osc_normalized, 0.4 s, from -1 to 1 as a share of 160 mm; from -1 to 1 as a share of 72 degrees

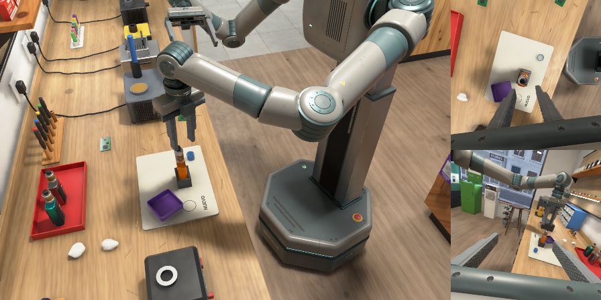R 481 -244 263, 22 94 -27, 97 -19 13, 128. L 704 92 183, 3 -5 -100, -99 -15 -2, 46. Base. Camera 967 819 881, -34 -63 -70, -86 51 -4

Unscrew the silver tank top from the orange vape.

[-0.002, 0.001, 0.001, 0.000, 0.000, 0.000, -1.00, 0.037, -0.069, -0.016, 0.022, 0.013, -0.018, 0.29, 0.000, 0.000, 0.000]
